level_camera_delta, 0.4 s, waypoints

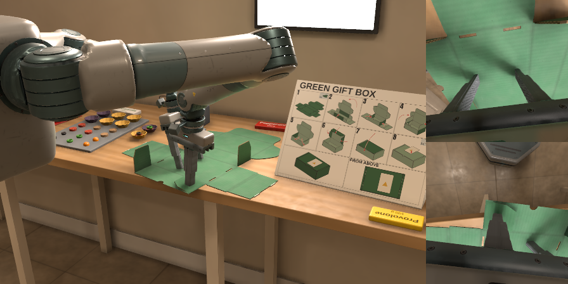R -84 614 1239, -8 99 6, -76 -10 64, 0. L -93 616 1391, 20 97 -16, 64 0 77, 85. Base. Camera 633, -1 37 93, 100 3 0

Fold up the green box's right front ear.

R534460472495500493501 L500510499500500500500 B500500500
